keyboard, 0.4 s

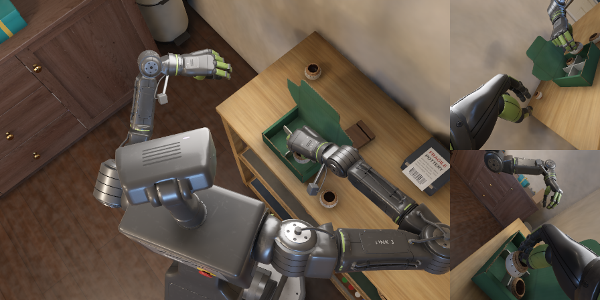R 23 1335 531, -11 95 29, -77 -26 58, 0, tips 15 40 124, 23 52 125, 6 53 125, -10 42 56, -22 42 51. L -184 1258 748, 51 84 20, -86 50 9, 16, tips 15 -31 124, 24 -62 125, 6 -62 125, -10 -40 66, -21 -39 60. Base. Camera 1450, -13 92 37, 99 14 0

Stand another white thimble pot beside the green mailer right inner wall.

R> d1 f21 w1
